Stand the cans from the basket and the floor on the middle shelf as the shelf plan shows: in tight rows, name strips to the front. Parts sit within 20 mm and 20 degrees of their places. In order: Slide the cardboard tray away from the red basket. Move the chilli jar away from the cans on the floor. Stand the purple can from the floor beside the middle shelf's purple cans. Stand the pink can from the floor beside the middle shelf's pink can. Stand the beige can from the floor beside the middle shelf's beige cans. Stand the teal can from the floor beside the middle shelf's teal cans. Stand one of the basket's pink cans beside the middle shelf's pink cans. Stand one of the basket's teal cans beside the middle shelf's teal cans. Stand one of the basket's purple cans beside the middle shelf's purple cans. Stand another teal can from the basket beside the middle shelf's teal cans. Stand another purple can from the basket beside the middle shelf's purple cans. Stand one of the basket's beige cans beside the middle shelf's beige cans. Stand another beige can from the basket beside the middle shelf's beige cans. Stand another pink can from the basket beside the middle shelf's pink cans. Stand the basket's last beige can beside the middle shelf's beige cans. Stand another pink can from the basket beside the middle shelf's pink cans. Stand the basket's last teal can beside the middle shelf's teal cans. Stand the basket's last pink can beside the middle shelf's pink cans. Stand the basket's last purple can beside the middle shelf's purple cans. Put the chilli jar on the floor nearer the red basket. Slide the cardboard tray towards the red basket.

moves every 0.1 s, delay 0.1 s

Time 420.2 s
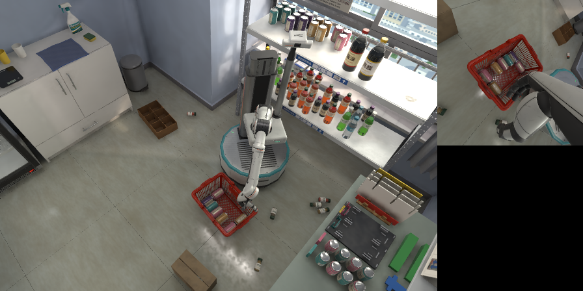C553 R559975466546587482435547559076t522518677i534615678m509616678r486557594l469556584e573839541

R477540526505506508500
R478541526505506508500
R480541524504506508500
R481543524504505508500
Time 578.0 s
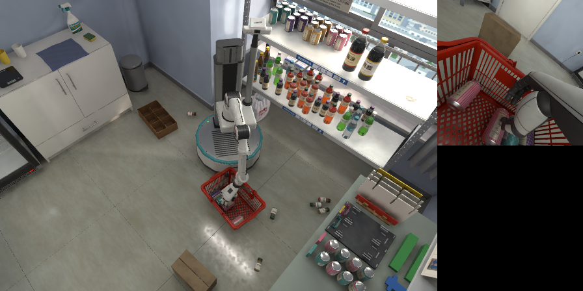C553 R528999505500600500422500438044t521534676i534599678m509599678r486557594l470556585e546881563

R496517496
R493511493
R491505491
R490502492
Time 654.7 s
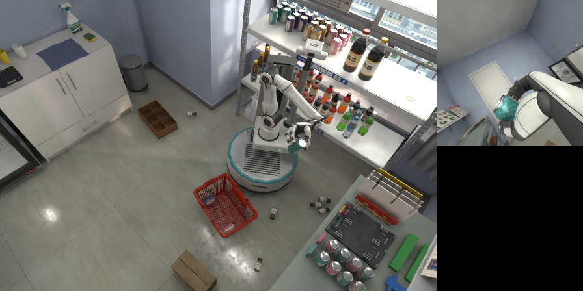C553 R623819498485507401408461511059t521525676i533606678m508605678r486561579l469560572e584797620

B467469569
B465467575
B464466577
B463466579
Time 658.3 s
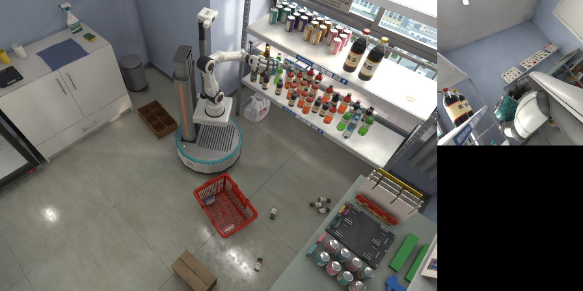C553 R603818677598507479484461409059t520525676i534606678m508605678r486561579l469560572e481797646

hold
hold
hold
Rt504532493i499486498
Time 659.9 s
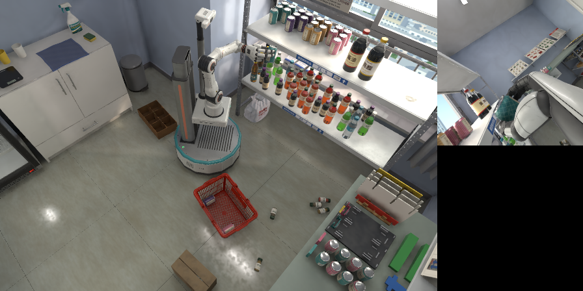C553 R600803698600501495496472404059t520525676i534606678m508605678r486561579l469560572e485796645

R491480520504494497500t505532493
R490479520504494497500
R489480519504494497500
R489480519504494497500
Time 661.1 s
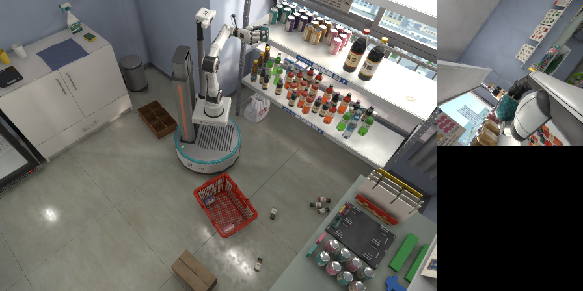C553 R587780723598491518517489402059t522525676i534606678m508605678r486561579l469560572e490796645

R493487513503496499500
R495488513503496499500
R497490513503496499500
R498491513502497499500
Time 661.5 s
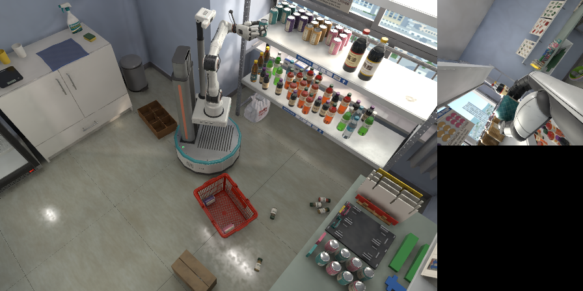C553 R585775730597489522522494403059t522525676i534606678m508605678r486561579l469560572e492795648

R501493513502498499500
R504495513501498499500
R508498513501498499500
R512501515
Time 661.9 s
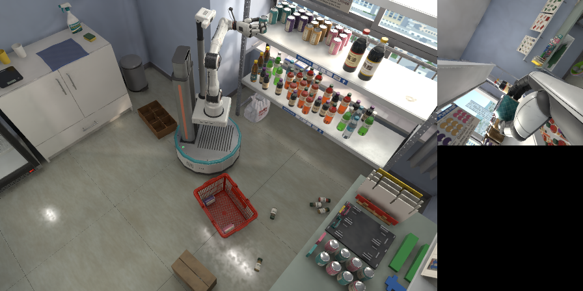C553 R586773736596487525524496403059t522525676i534606678m508605678r486561579l469560572e493795653

R518508519
R522514522
R519516518
R512513510
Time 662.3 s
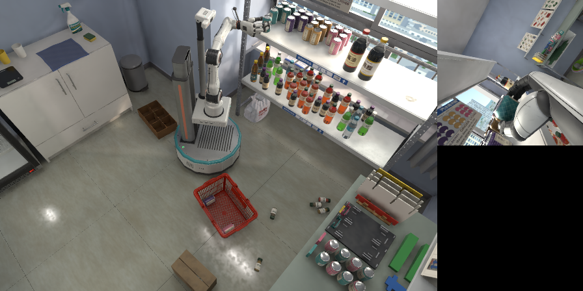C553 R595778746596487525524496403059t522525676i534606678m508605678r486561579l469560572e496794663

R504507503
hold
hold
R500499499
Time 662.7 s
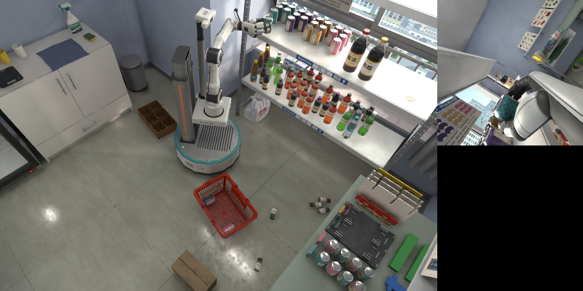C553 R596780747596487525525496403059t522525676i534606678m508605678r486561579l469560572e496794665

R501500500
R503504507
R505508515500501500500
R507511521500502500500
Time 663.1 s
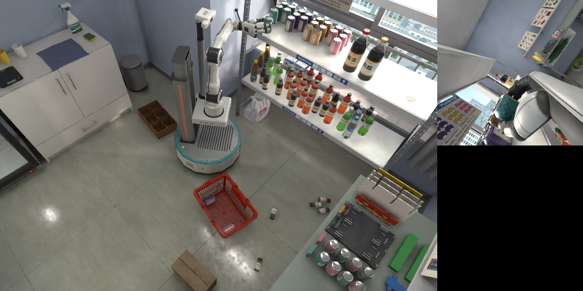C553 R597782750596487525524496403059t522525676i534606678m508605678r486561579l469560572e497794669

R507512521500502500500
R506511517
R505509512500501500500
R503508506
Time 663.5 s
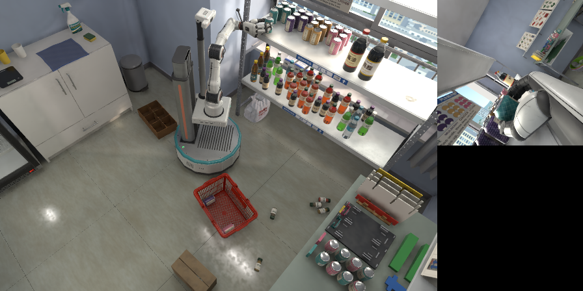C553 R600788758597487522521496402059t522525676i534606678m508605678r486561579l469560572e500796679

R502507503
R502506500
R501506500
hold
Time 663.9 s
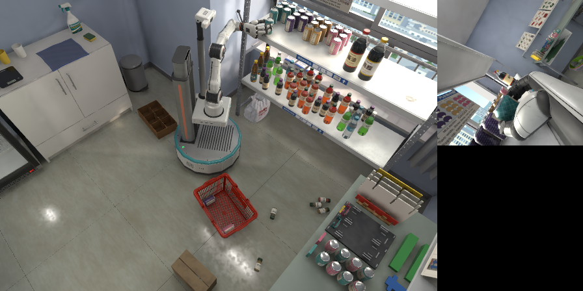C553 R601791759597487522521496402059t523525676i534606678m509605678r486561579l469560572e501796680

R500503500
hold
R500502499t501531493i498484497
Rt500524496i498488498m500489497
R499501499t500508499i499496499m500496499
R499500499t500499500i500501500m500501500
Rt500499500i500501500m500501500
R500501499t500498500i500502500m500502500
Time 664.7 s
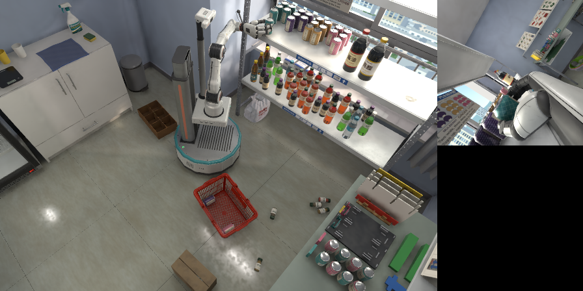C553 R601791759597487522522495402062t523524677i534608678m509607678r486561579l469560572e501796680

R500500499t500498500i500502500m500502500
R500498499t500495500i500505500m500506500r500499502l500499502
Rt499492500i500508500m500509500
R500498499t499494500r500497509l501497507
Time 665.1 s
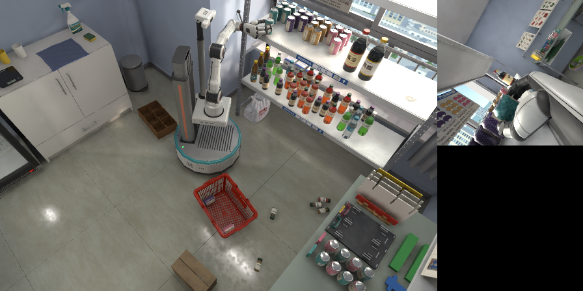C553 R601791760597488522522496402070t523520677i534612678m509611678r486560580l469559573e501796680

R500499498500496501500t498497500r500498506l501498504
R501501497499492502500i499501500l501498508
R502501494499489504500r500498505l501499506
R502501494499486506500l501499506
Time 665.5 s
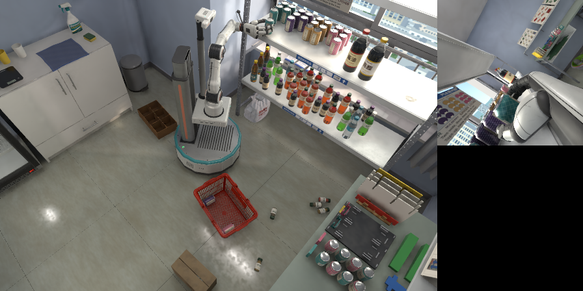C553 R602791760595490529529495404081t521515677i534617678m509617678r486558587l469556580e499795673

R501499494498484506500
R501499495498484506500r500501502
R501499495498484506500r500501502
R501500495497485506500
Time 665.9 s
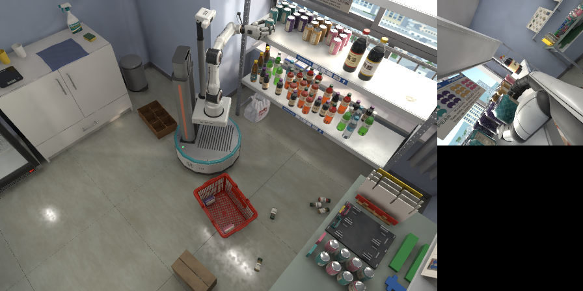C553 R602792759586497550550497414081t521515677i533617678m509617678r486556592l470555585e493794657

R501499495497485505500
R501499496497486505500
R501499496496486505500
R502499496496486504500
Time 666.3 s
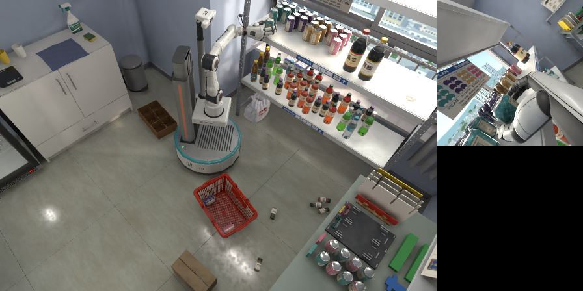C553 R602792759573505568568497427081t521515677i533617678m509617678r486557593l470555585e487796646

R502499495497487504500
R502500496496488504500
R501499496496488504500
R501499496496488503500
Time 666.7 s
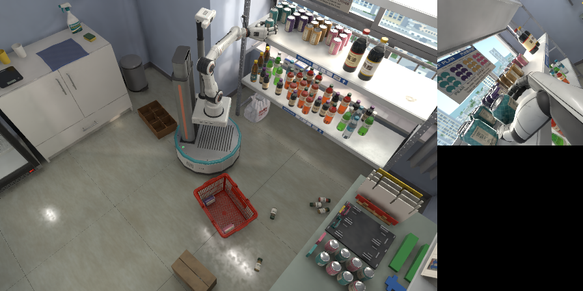C553 R603793759558513580581498442081t521515677i533617678m509617678r486557593l470555585e480798641

R502499497497489503500
R502499498497491502500
R501498498498493501500
R501498497498494501500
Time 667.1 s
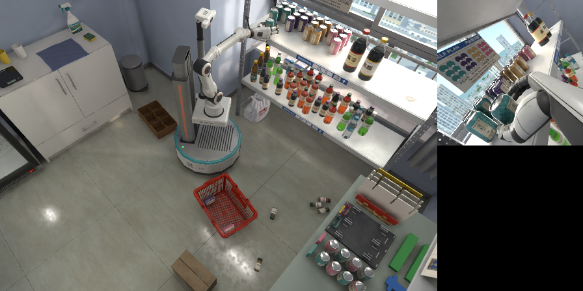C553 R603793759544518588589499455081t521515677i533617678m509617678r486557593l470555585e475799641

R501499497498495501500
R501499498498495501500
R501499499499496501500
R501499499499496500500
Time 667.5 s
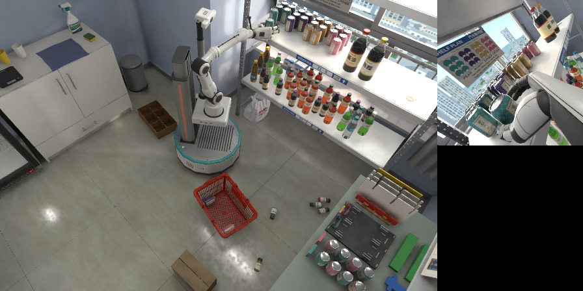C553 R603793759537521591593499463081t521515677i533617678m509617678r486557593l470555585e474799642

R501499498499496500500
R501499498499497501500
R500499498499497501500
R500499499499497500500
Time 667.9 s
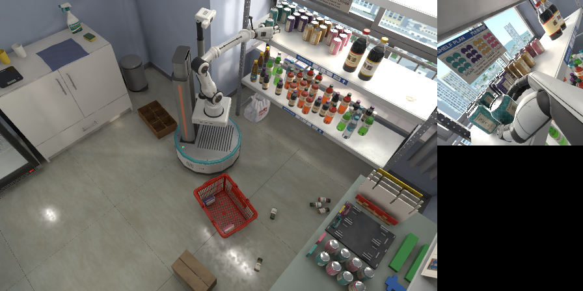C553 R603793759532523592595500468081t521515677i533617678m509617678r486557593l470555585e473799644

R501499498499497500500
R501499499499497501500
R501499499499496501500
R501500498499496500500t500503500i500498500m500497500
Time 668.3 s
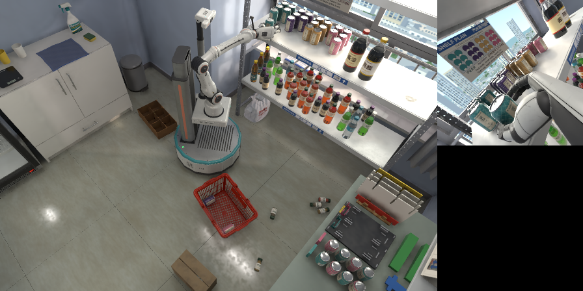C553 R603793759527524593596500472081t521515677i533617678m509617678r486557593l470555585e473799645

R500500498499497500500t500509500i500492500m500491500
R500499499499497500500t500512500i500488500m500488500
R500499499499498500500t500499500i500488500m500488500
Rt500499500i500500499m500500499
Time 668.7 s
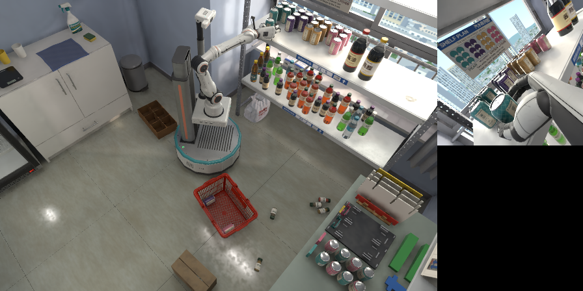C553 R603793758522526594597499477064t521523677i533608678m509608678r486557593l470555585e473798647

Rt501510498i500499499m500497498r499501499l500500498
Rt501525496i499494498m500493497r500500496l501500496
Rt502534494i499485498m499486497r500500496
Rt502529494m499484496r500500496l501501496
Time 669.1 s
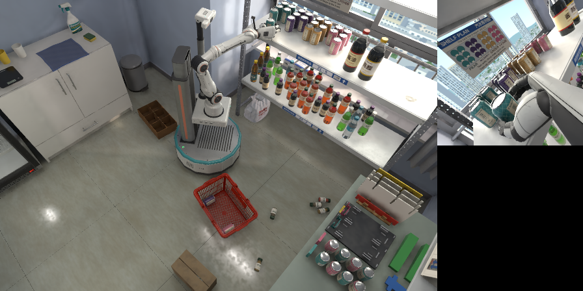C553 R603793758522526594597499477060t522525676i533606677m509607677r486557591l470555582e473798647

Rt502530494i499485498m499482496r500500496l501501496
Rr500500496
Rr500501496l500501497
Rr500501496l500501497
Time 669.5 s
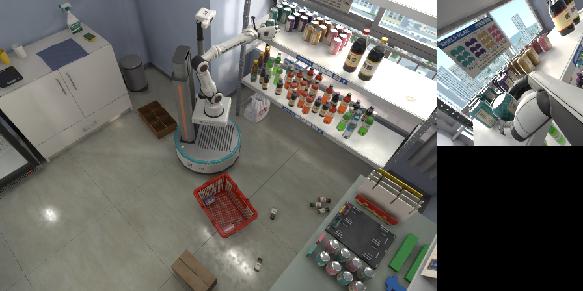C553 R603793758522526594597499477059t521525676i533605678m509606678r486557586l470556578e473798647

R500499499
R501494500r499501497l500501497
R501490501500501500500
R501490502500503500500
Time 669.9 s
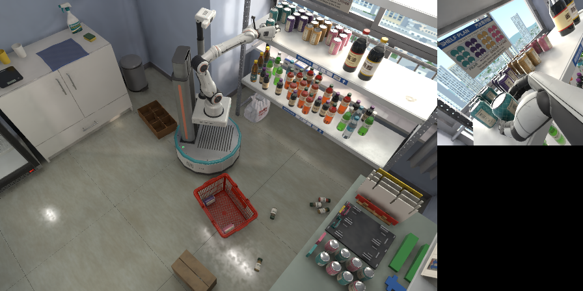C553 R604792759522526594597500477059t521525676i533605678m509606678r486558582l470558574e473798647

R502492502500504500500r500502498l500501498
R502495503501504500500
R502497503501503500500
R502498503500503500500r499502499
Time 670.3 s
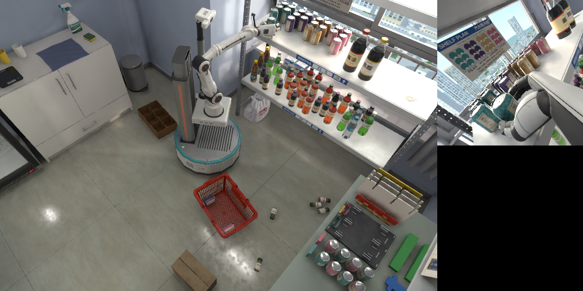C553 R605790760527526593596500472059t521525676i533605678m509606678r486560580l469559572e475798647

R503498503500504499500
R503499504500504499500
R503499504500504500500
R503499504500505500500
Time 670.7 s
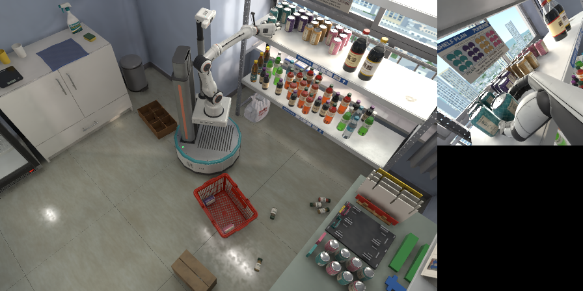C553 R607790762533526591594499466059t521525676i533605678m509606678r485561579l469559572e478797647

R503499504500505500500
R504499506500505500500
R505498506501506500500
R505499507500507500500
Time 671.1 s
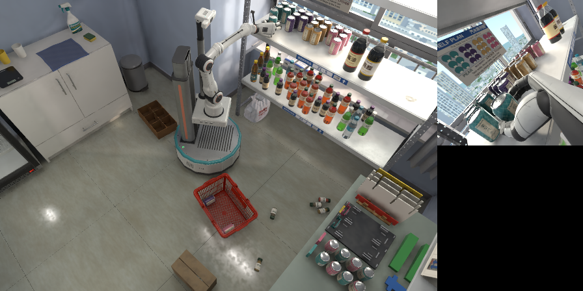C553 R609789764540527588591499459059t521525676i533605678m509606678r485561579l469559572e482796648

R506499509500509500500
R508498511500511499500
R510499513500512499500
R509501513501511499500
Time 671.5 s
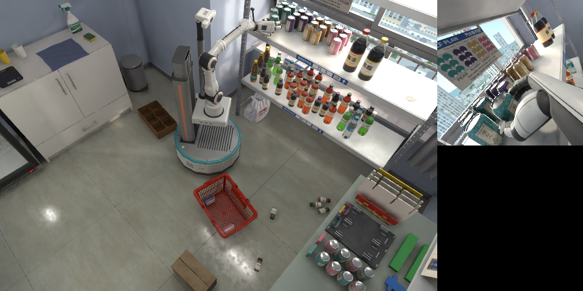C553 R613789769552527581584499446059t521525676i533605678m509606678r485561579l469559572e489795654

R508502512501509500500
R506504507500506500500
R503506504
R501507501
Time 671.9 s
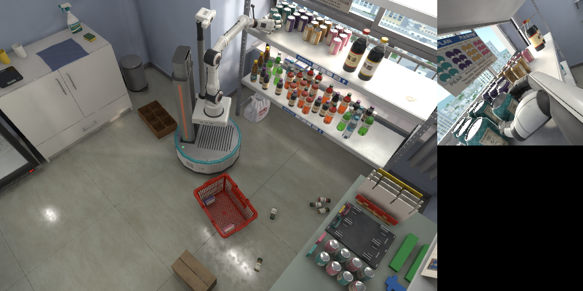C553 R617791773562527574577499436059t521525676i533605678m509606678r485561579l469559572e494794661

R501506500
hold
hold
R500502500500501500500t502523496i499489498m500487496
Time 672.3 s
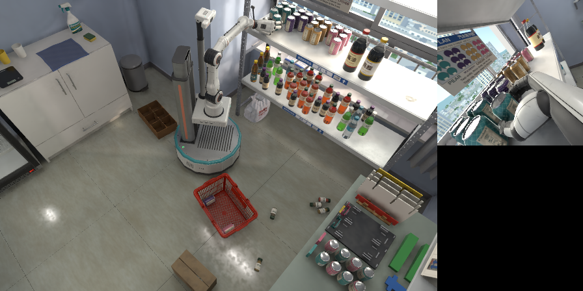C553 R617793773562526574577498436059t522525676i534605678m509606678r485561579l469559572e494794661

R500501500t500508499i500496499m500496499
Rt500499500i500501500m500501500
R500502499t500499500
R500501499t500499500i500502500m500502500
